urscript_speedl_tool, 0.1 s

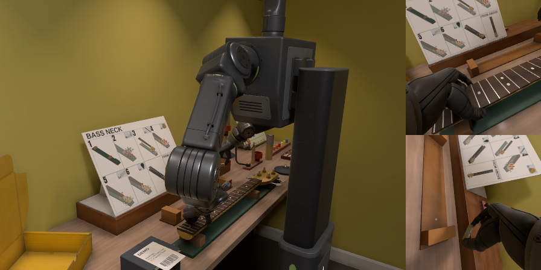R 95 472 1382, -4 95 30, -99 0 -13, 19, tips 13 18 105, 12 60 106, 6 38 52, -9 36 47, -18 35 43. L 5 520 941, 24 90 37, 84 0 -55, 34, tips 12 -8 105, 12 -71 105, 5 -38 53, -8 -36 47, -18 -35 43. Base. Camera 525, 1 24 97, 100 -3 0

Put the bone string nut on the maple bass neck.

speedl(in_tool([0.063, -0.152, -0.014, 0.22, -0.02, 0.67]), a=5) # right
rq_move(243) # right
set_thumb([0.000, 0.000, 0.000]) # right
set_index([0.000, 0.000, 0.000]) # right
set_middle([0.000, 0.000, 0.000]) # right
set_ring([0.000, 0.000, 0.000]) # right
set_little([0.000, 0.000, 0.000]) # right
speedl(in_tool([0.000, 0.000, 0.000, 0.00, 0.00, 0.00]), a=5) # left
rq_move(194) # left
set_thumb([0.000, 0.000, 0.000]) # left
set_index([0.000, 0.000, 0.000]) # left
set_middle([0.000, 0.000, 0.000]) # left
set_ring([0.000, 0.000, 0.000]) # left
set_little([0.000, 0.000, 0.000]) # left
set_base([0.000, 0.000, 0.00])
